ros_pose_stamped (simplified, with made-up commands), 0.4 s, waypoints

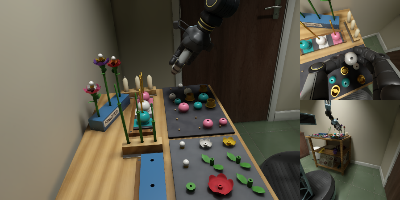R 664 60 953, 55 -15 -82, -18 -98 6, 34, tips 0 -27 175, 30 16 175, 0 31 178, -30 98 175. Base. Camera 573 910 1252, 22 -86 -46, -97 -20 -10
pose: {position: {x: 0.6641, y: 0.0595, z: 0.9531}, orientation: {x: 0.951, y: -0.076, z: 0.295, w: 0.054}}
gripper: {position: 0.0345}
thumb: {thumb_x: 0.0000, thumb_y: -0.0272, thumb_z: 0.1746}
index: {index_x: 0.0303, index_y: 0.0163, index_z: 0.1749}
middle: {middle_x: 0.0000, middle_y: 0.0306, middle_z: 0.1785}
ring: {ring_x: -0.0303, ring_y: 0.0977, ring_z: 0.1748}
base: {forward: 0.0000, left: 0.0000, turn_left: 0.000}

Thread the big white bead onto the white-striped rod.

pose: {position: {x: 0.7081, y: 0.1301, z: 1.0024}, orientation: {x: 0.953, y: -0.016, z: 0.301, w: 0.034}}
gripper: {position: 0.0199}
thumb: {thumb_x: 0.0000, thumb_y: -0.0179, thumb_z: 0.1718}
index: {index_x: 0.0303, index_y: 0.0160, index_z: 0.1750}
middle: {middle_x: 0.0000, middle_y: 0.0144, middle_z: 0.1743}
ring: {ring_x: -0.0303, ring_y: 0.0942, ring_z: 0.1767}
